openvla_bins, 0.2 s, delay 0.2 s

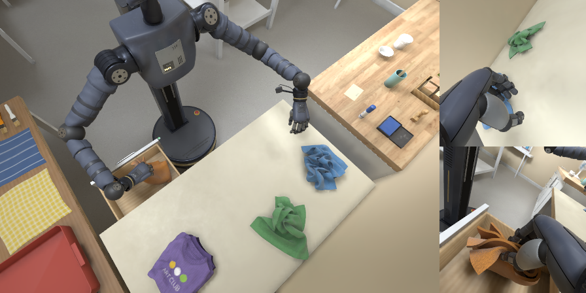R -373 115 1051, -4 11 99, 67 -73 10, 5, tips 20 32 126, 22 54 127, 1 51 125, -12 47 121, -28 49 109. L 355 -95 1035, 0 54 84, -7 -84 54, 34, tips 15 -23 124, 21 -71 126, 4 -71 125, -13 -72 122, -28 -74 109. Base. Camera 1839, 2 -38 -92

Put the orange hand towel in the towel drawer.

119 138 133 128 129 129 1 128 128 128 128 128 128 128 128 128 128 128 128 128 128 128 128 128 128 128 128 128 89 128 128 128 128 128 128 128 128 128 128 128 128 128 128 128 128 128 128
